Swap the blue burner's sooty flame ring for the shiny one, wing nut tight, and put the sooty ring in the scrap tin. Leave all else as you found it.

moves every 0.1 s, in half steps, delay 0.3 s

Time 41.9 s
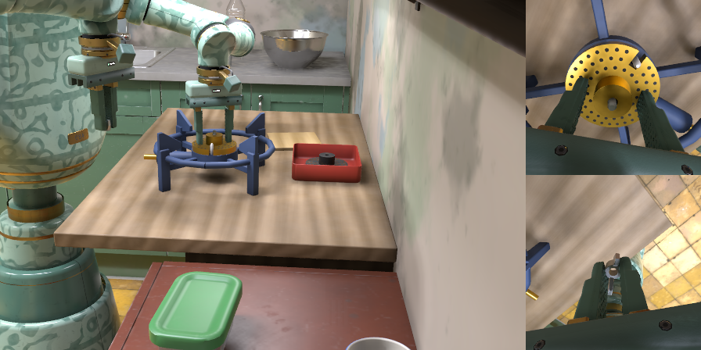C520 R432576524500600501443501418014e391510465 L475597576499600500404499471052e486550648

R544500553 L509424532500498500500
R556500568 L516444558
R564500580 L525468583500500500500e484484583
R567500584 L529488599
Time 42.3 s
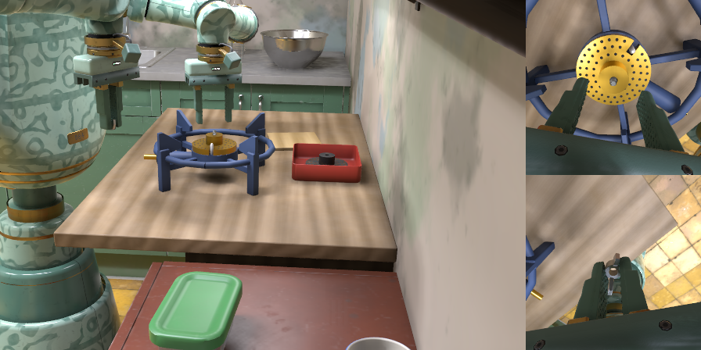C520 R435576527500600501443500418014e396510467 L475583577500600500404499471052e488541648

R569500584 L531498607
R568500582500500498500 L531500607
R570500582 L531500607
R571500584 L531500609
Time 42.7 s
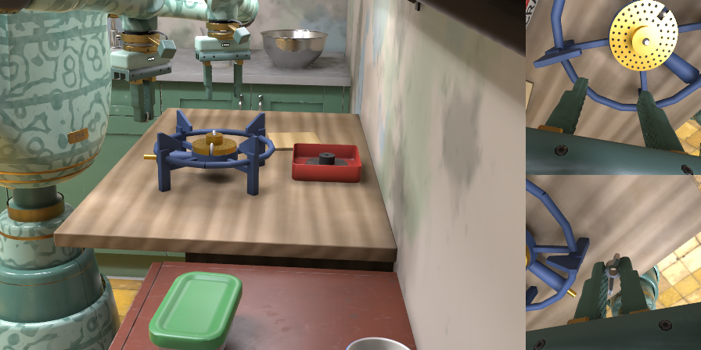C520 R448576542499600500443500418014e412510481 L480576593500600499405500470052e486535665

R569500584 L531500609
R566504580 L531500607
R558514568 L529500601
R546526555 L527500589502500498500
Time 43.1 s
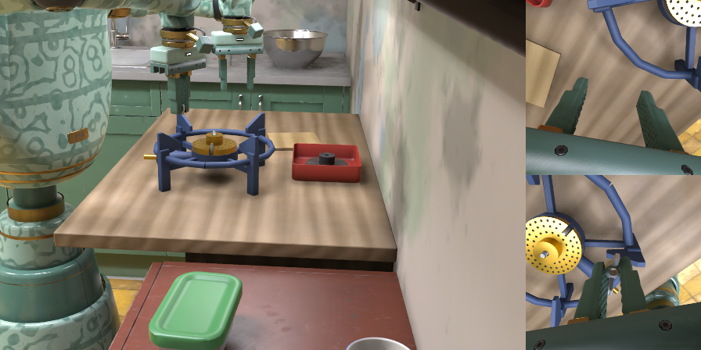C520 R465577562500600500443499418014e427511505 L488576619500600499405499470052e470531691

R529532531 L520498567
R512530512e506528516 L513498544
R504518502 L505498520
L500500506
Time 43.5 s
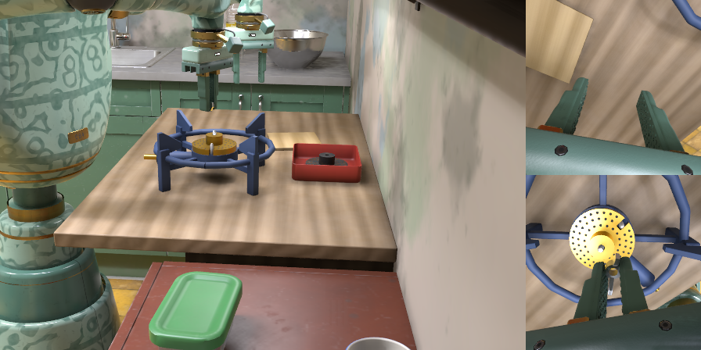C520 R475580574500600500443500418014e432514518 L494576637500600499405500470052e460527701

R500500500
hold
R498502498
R498514498
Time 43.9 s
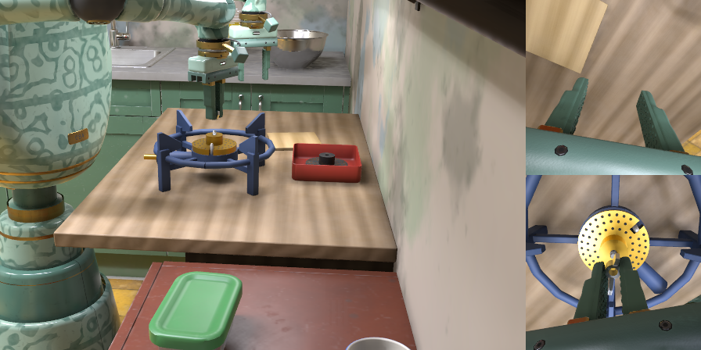C520 R477584576501600500443500418014e432518520 L496576643501600499405500470052e456525704

R500526500500500502500
R500528500
R500524500
R498520500
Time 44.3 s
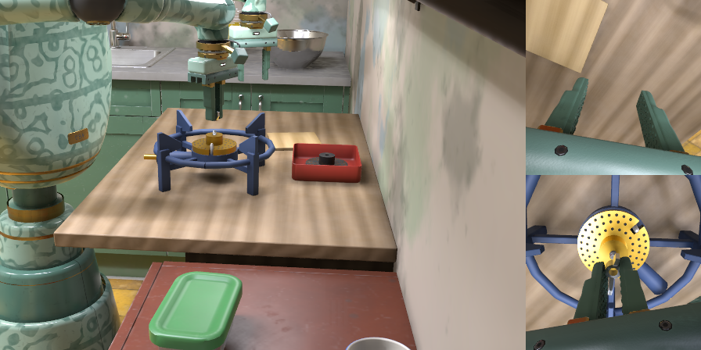C520 R477586576500600500443500418014e433520521 L496576643501600500405500470052e456525704

R498516500502510500500
R498508500500548500500
R500506500500586500500
R500506500500606500500
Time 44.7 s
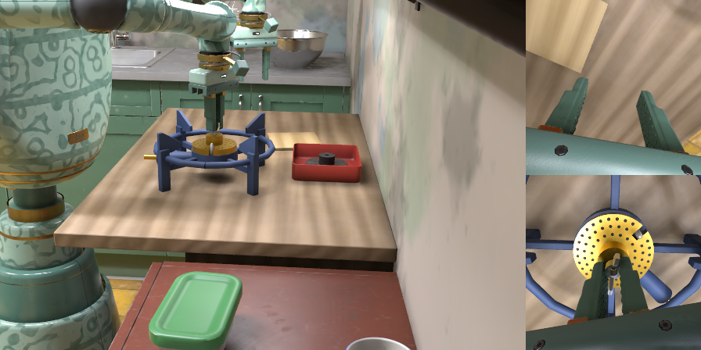C520 R477591576499600500443500418014e433522521 L496576643501600500405500470052e456525704

R500506500500610500500e500524496
R500506500500612502500
R500504500500602502500
R500504500500562500500
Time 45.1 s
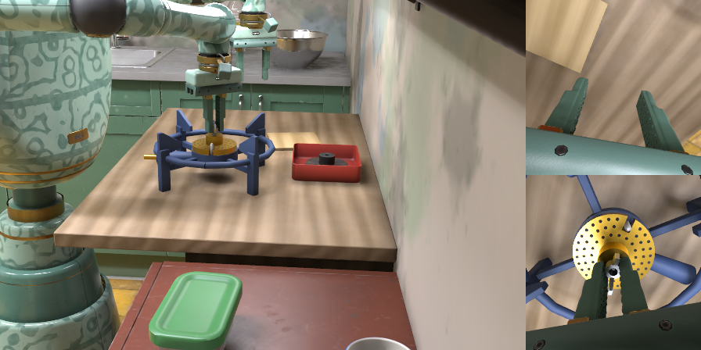C520 R477591576500600500410500457014e433524521 L495576643501600500405500470052e456525704

hold
R500504500500504500500
hold
R500500500500500500500
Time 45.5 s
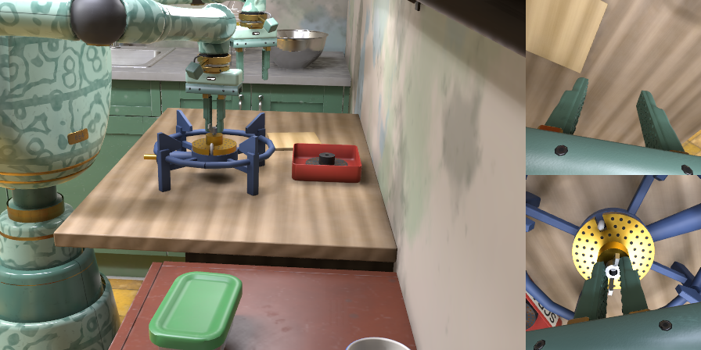C520 R477592576500600500403500522014e433527520 L496576643501600500405500470052e456525704

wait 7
R500500500500500500538
hold
hold
hold
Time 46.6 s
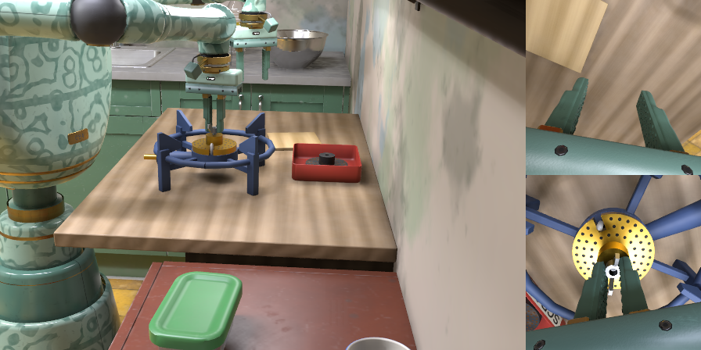C520 R477592576500600500403500523014e433527520 L496576643501600500405500470052e456525704

R498498500
R488492502
R476482503
R472484489500496500500
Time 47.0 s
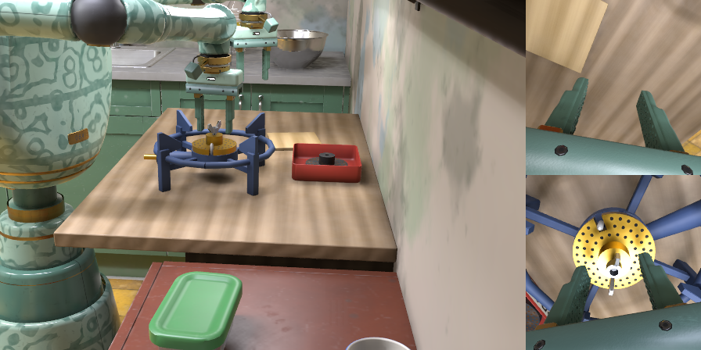C520 R477592576500600500403500523052e433527520 L496576643501600500405500470052e456525704

R473492469500490500500
R471498465500488500500
R463500481500486500500
R462500507500484502500
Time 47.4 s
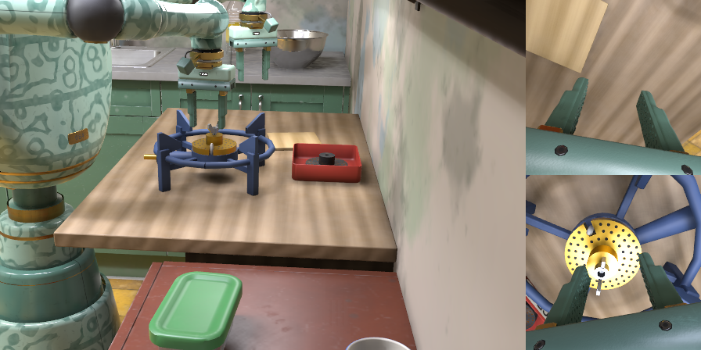C520 R473589575500600500402500521052e432525517 L496576643501600500405500470052e456525704

R469500527500486502500
R481500543500486502500
R499500550500484500500
R517500544500484500500
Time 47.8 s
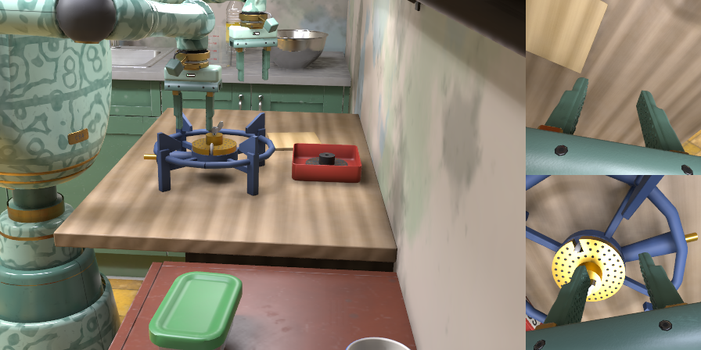C520 R465589573500600500400500509052e431524511 L496576643501600500405500470052e456525704

R531500527500484500500
R538500503500484500500
R539498479502486500500
R531498459502486498500
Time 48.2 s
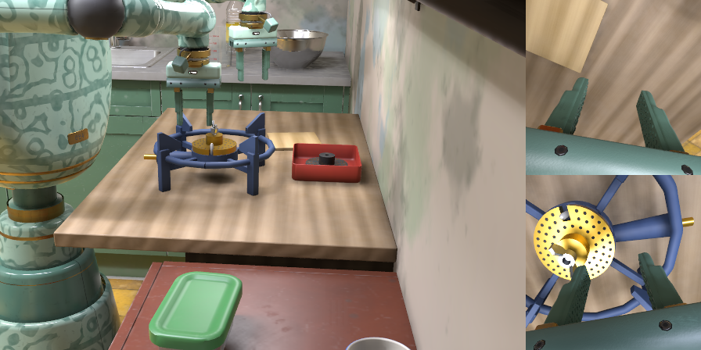C520 R467589581499600500400499500052e432524518 L496576643501600500405500470052e456525704

R516500445500486498500
R498500444500486498500
R481500451500486500500
R467500471500486500500e489504458
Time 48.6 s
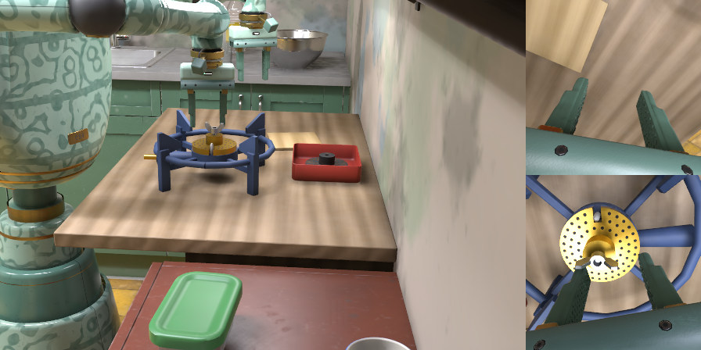C520 R474589576499600501401500488052e433523519 L496576643501600500405500470052e456525704

R460500493498486500500
R460500517498484500500
R469498537500484500500 L498498500
R485498546500486502500
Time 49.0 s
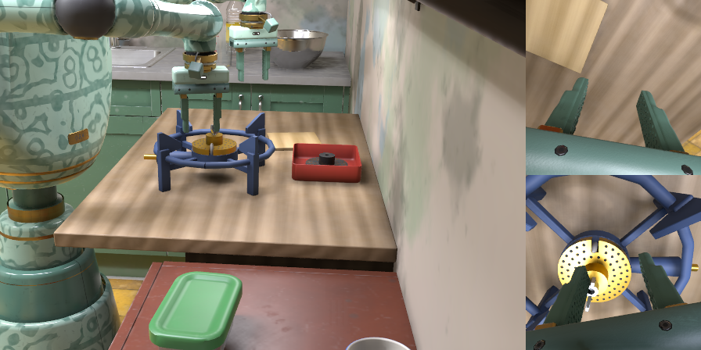C520 R470590568500600501402500478053e430523510 L496576643500600500405500470052e456525704

R503500548500486502500
R523500533500484500500
R536500515500484500500
R542500491502486500500
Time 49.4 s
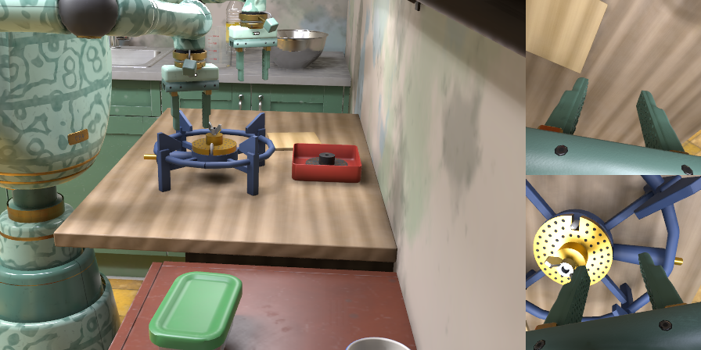C520 R465590575499600500405499468052e431523512 L496576642501600500405500470052e456525704

R543500471502486498500
R531500455500484498500
R516500443500486498500
R494500448500486500500
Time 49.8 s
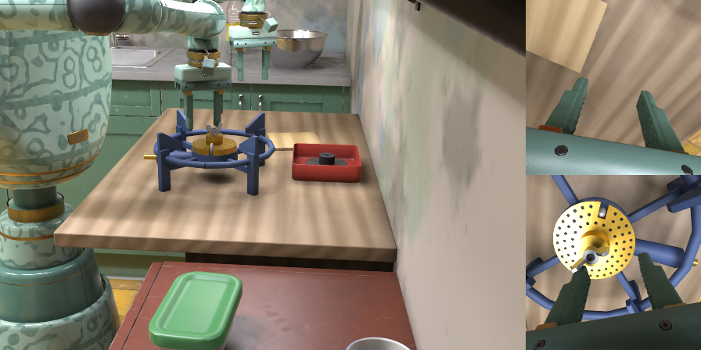C520 R472590577499600500410499457052e432522519 L496576643501600500405501470052e456525704

R475500463500486500500
R464498485500486500500
R456498507500486500500
R461498527500484500500
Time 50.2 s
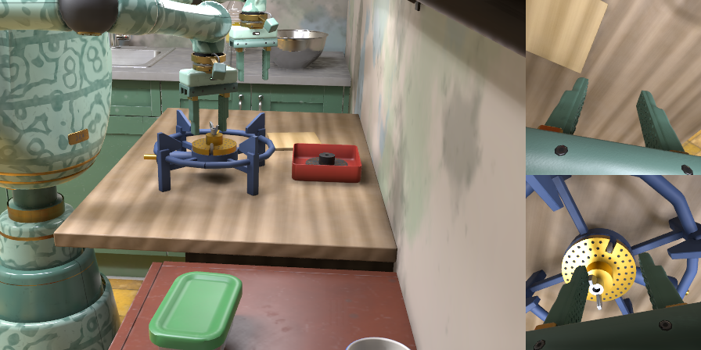C520 R474590567499600500415500447053e431521512 L496576643501600500405500470052e456525704

R471500541500484500500
R491500546500486502500
R511500542500486502500
R531500523500484500500
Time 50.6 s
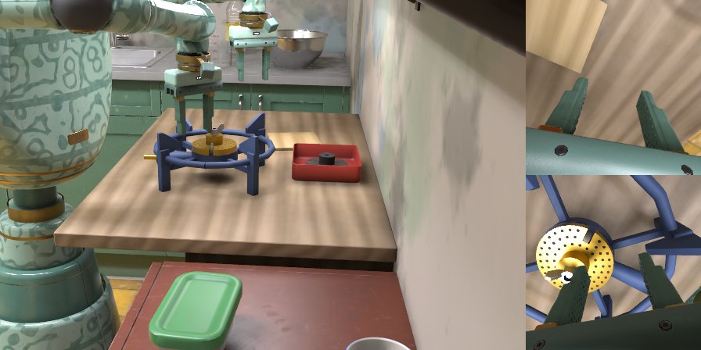C520 R466590570500600500422500437052e430520510 L496576642501600500405500470052e456525704

R544500505500484500500
R550500485502486500500
R545500467502486498500
R531500453500486498500
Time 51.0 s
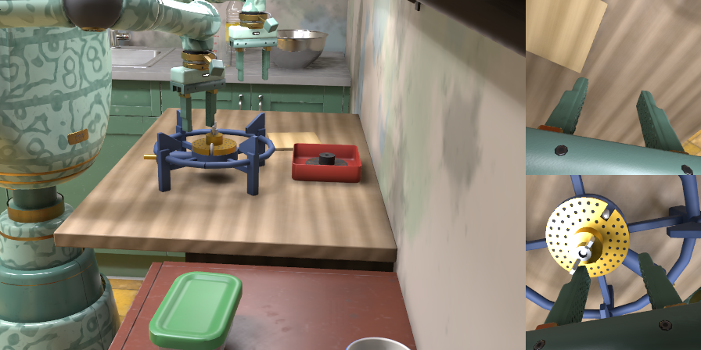C520 R471590575499600500429499429052e432520517 L496576643501600500405501470052e456525704

R510500448500486498500
R485500460500486498500e491500460
R467498475500486500500e489500460
R456498495500484500500
